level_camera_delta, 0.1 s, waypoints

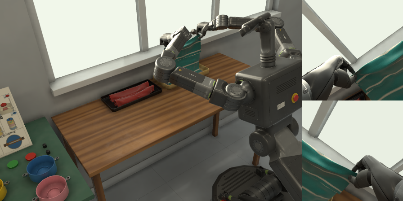R 263 691 1760, -23 91 34, -51 -41 76, 0, tips 15 41 123, 16 55 124, 7 45 63, -11 43 56, -22 42 51. L 50 691 1615, -23 91 34, 52 41 -75, 0, tips 16 -40 123, 16 -55 124, 7 -45 63, -10 -43 56, -22 -42 51. Base. Camera 937, -3 55 83, 100 6 0

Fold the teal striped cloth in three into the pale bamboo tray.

R501499499499500500501t501509497i501490496m500500500r500500500l501499502 L500499499499501499501t501491497i501507497m500500500r500500500l501501502 B500500500
